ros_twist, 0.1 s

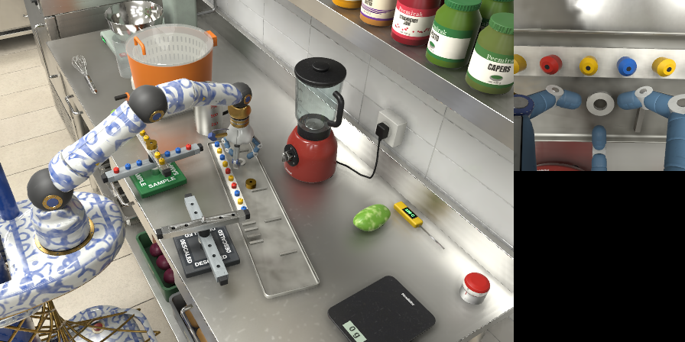R 641 53 18, 0 0 -100, 65 76 0, 46, tips 0 -31 133, 27 16 132, -27 15 133. Base. Camera 27 -1113 1107, 38 65 -65, 87 -49 2

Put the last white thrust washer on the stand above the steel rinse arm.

twist: {linear: {x: 0.005, y: 0.003, z: -0.021}, angular: {x: 0.00, y: 0.00, z: 0.00}}
gripper: {position: 0.046}
thumb: {thumb_x: 0.000, thumb_y: 0.000, thumb_z: 0.000}
index: {index_x: 0.000, index_y: 0.000, index_z: 0.000}
middle: {middle_x: 0.000, middle_y: 0.000, middle_z: 0.000}
cmd_vel: {linear: {x: 0.000, y: 0.000}, angular: {z: 0.00}}
